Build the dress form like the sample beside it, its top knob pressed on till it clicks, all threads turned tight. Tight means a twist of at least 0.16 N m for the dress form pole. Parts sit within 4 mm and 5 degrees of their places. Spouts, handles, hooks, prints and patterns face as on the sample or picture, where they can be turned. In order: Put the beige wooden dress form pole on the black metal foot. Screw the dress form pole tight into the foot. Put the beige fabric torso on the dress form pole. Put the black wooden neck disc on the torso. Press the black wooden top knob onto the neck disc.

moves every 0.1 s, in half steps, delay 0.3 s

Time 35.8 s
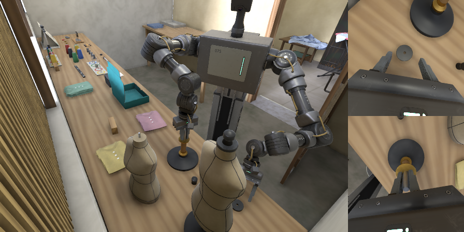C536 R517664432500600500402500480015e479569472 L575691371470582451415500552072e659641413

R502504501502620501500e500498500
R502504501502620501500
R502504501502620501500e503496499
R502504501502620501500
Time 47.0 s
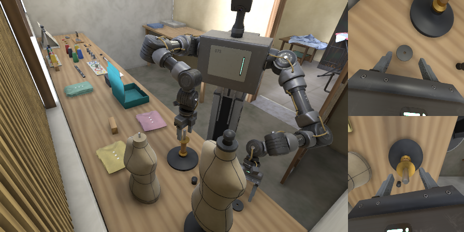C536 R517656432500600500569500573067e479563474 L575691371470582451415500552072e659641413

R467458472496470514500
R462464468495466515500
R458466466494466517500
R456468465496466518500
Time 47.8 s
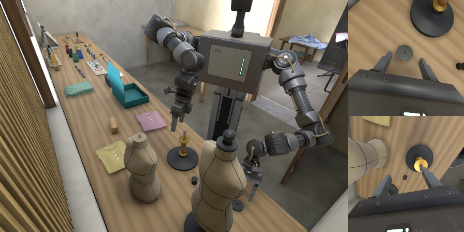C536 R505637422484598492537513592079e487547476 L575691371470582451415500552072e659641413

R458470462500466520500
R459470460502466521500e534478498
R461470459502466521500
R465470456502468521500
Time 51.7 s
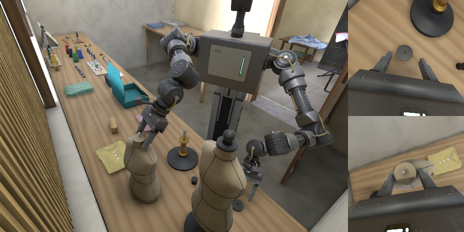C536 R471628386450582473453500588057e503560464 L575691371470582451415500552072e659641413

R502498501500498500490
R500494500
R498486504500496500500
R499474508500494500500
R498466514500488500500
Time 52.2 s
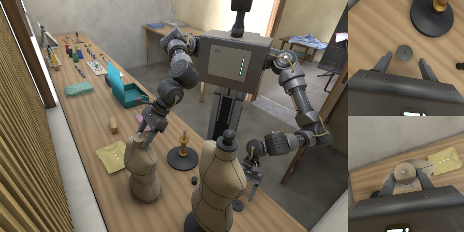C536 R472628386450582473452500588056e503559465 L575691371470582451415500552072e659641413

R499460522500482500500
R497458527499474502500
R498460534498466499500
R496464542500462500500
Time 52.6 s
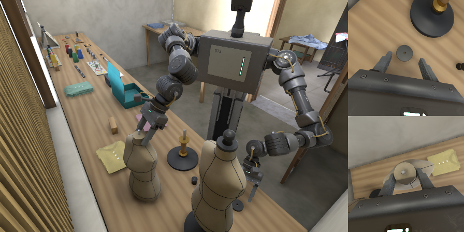C536 R471623387452583470447500585056e498553469 L575691370470582451415500552072e659641413

R498466548500460500500
R498470549500460500500
R498472549500460500500
R498474549500458500500
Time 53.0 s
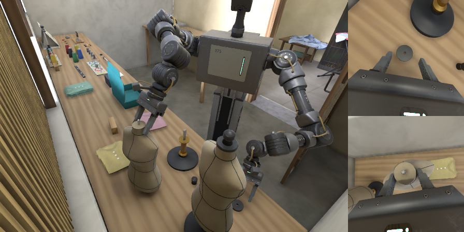C536 R471616394460582460429500570056e483541481 L575691371470582451415500552072e659641413

R498472549500458500500
R498474549500458500500
R499474552500460500500
R499474552500460500500
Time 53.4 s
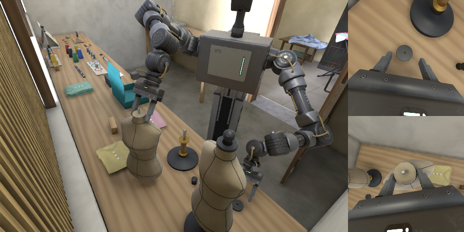C536 R470610403473582450412500548056e470536496 L575691371470582451415500552072e659641413

R499472550500458500500
R499472550498458499500
R501472551498458499500
R503472552500460500500
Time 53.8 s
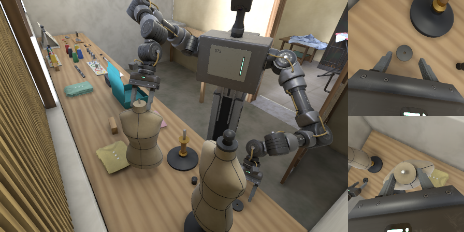C536 R470605413487583445402500521056e459534511 L575691371470582451415500552072e659641413

R505470553500460500500
R506468551500460500500
R508468552500458500500
R508466550500458500500
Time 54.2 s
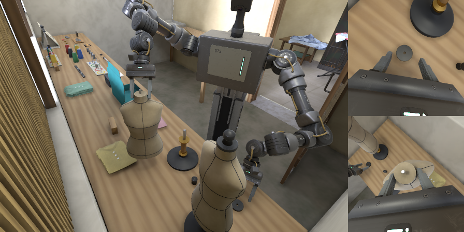C536 R470600423504582444400500493056e452535525 L574691371470582451415500552072e659641413

R511466549500458500500
R515464546500460500500
R519462546500460500500e505484533
R521460542498460499500e507482527
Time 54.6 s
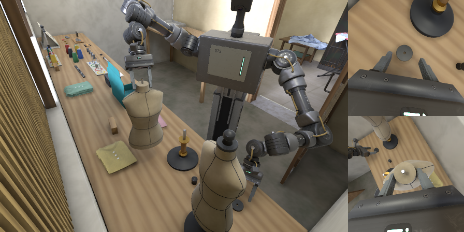C536 R471594433520582447406500465056e449535534 L575691371470582451415500552072e659641413

R525458537497458501500
R529460533499458502500
R534460526499460502500
R540462518500460500500
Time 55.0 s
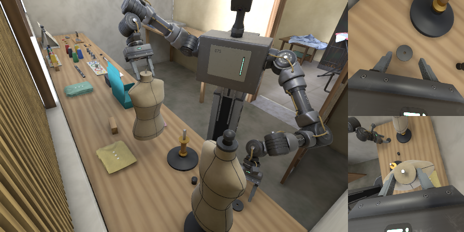C536 R475586442534582455420501440056e450532540 L575691371470582451415500552072e659641413

R545464511498460499500
R549468504498458499500
R552474497498458499500
R552480491499458502500
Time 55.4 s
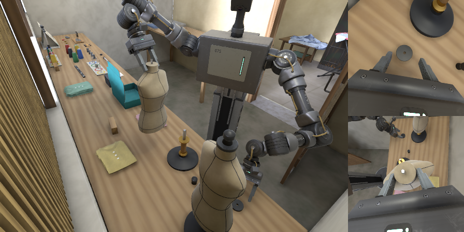C536 R481578447545582466440500420056e454528538 L575691371470582451415500552072e659641413

R553486484499460502500
R552488482500460500500
R552492482500460500500
R549496478500460500500
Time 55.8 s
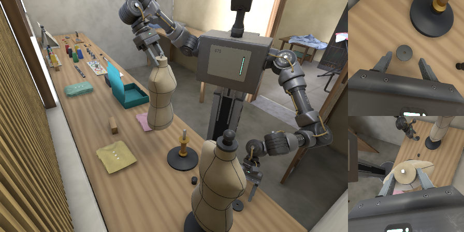C536 R491574446553582480465500406056e460523529 L574691371470582451415500552072e659641413

R548498476498460499500
R549498474500460500500
R547500473500458500500
R545502472500460500500
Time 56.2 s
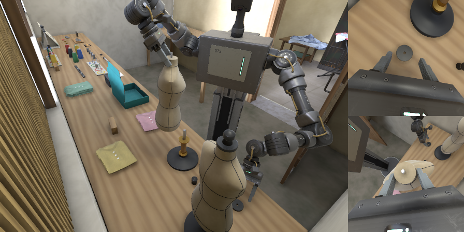C536 R502572441556582496492500400056e469520517 L575691371470582451415500552072e659641413

R542504475500464500500
R536504479500468500500
R527502484500474500500
R518502488498482499500
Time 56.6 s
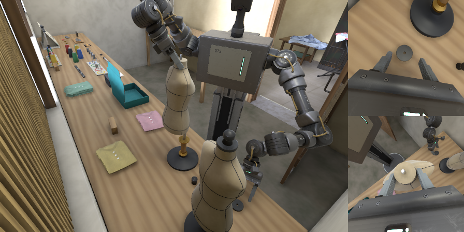C536 R511572436556582511520500402056e481519503 L575691371470582451415500552072e659641413

R512500492498488499500
R506500496
R503500499
hold
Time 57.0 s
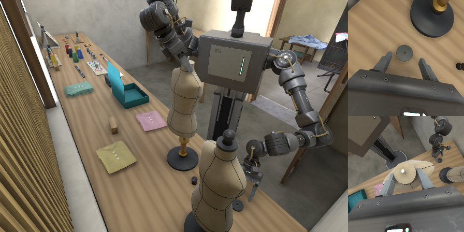C536 R516573432553582520536500407056e487520497 L575691370470582451415500552072e659641413

hold
R499500502500498500500
hold
hold
R503500503
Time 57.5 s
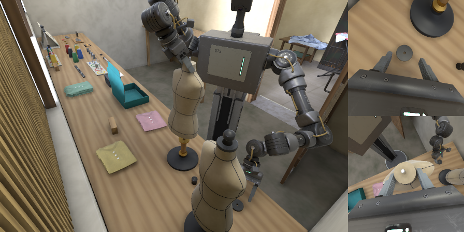C536 R517573432553582521537499407056e488521497 L575691371470582451415500552072e659641413

R505502504
R510508507
R512514508
R512518508
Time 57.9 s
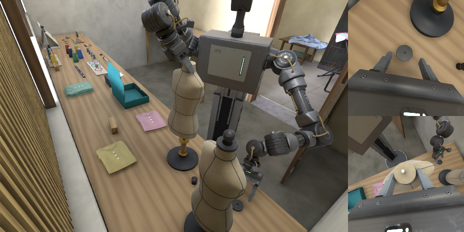C536 R517573432553582521538499408056e488521497 L575691371470582451415500552072e659641413

R508518506
R505518504
R501516503
R499512502
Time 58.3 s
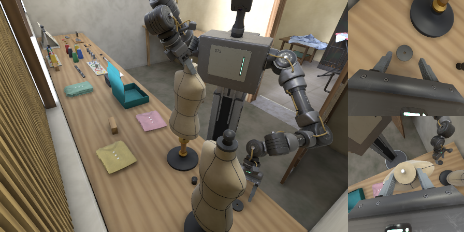C536 R519576433553582521538499408056e486521497 L575691371470582451415500552072e659641413

R500506500
R500502500
R502500501502502501500
R501500503
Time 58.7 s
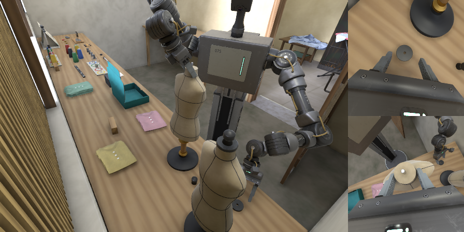C536 R519579434553582521538499408056e485522497 L575691371470582451415500552072e659641413

hold
hold
R499500502
hold
